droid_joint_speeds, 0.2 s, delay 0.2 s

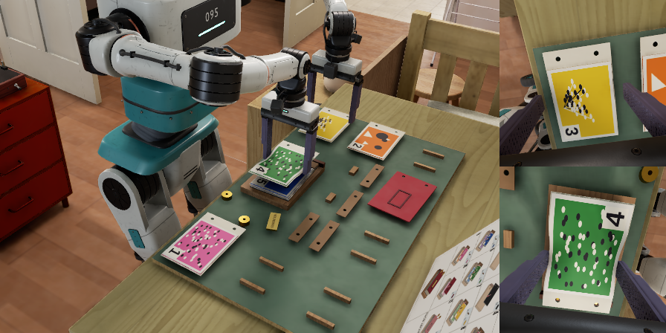R joints 97 10 -107 106 -87 73 5, 354 14 69, 0 0 -100, -100 1 0, 101. L joints 86 76 -99 129 -99 80 -36, 331 309 59, 0 0 -100, 100 -1 0, 119. Torso joints 377. Base. Camera 863 -970 844, -43 69 -58, 84 54 1

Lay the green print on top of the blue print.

[-0.06, -0.01, -0.06, -0.02, -0.08, -0.05, 0.01, 0.22, 0.00, 0.00, 0.00, 0.00, 0.00, 0.00, 0.00, 0.07, 0.000, 0.000, 0.000, 0.00]
